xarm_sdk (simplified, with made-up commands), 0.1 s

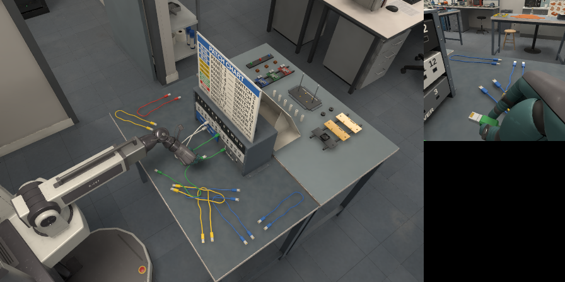R 694 -221 135, 57 -19 -80, -28 -96 3, 0, tips 18 39 123, 16 62 122, 7 32 70, -8 28 64, -17 31 56. Base. Camera 117 -821 1400, 44 40 -80, 67 -74 0
arm.set_servo_cartesian([693.7, -221.2, 135.4, 177.5, -37.0, -14.7])
arm.set_gripper_position(0)
arm.move_thumb(18.1, 38.5, 122.8)
arm.move_index(15.8, 62.2, 122.0)
arm.move_middle(7.1, 32.2, 70.0)
arm.move_ring(-7.7, 28.3, 63.9)
arm.move_little(-16.9, 30.6, 55.9)
base.move(0.0, 0.0, 0.0)

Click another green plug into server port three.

arm.set_servo_cartesian([694.0, -219.5, 135.4, 177.4, -36.9, -14.6])
arm.move_thumb(18.2, 52.1, 117.6)
arm.move_index(17.8, 48.6, 118.1)
arm.move_middle(7.1, 32.1, 69.5)
arm.move_ring(-7.9, 28.5, 62.5)
arm.move_little(-16.1, 30.6, 56.4)
base.move(-0.7, -3.3, 0.0)
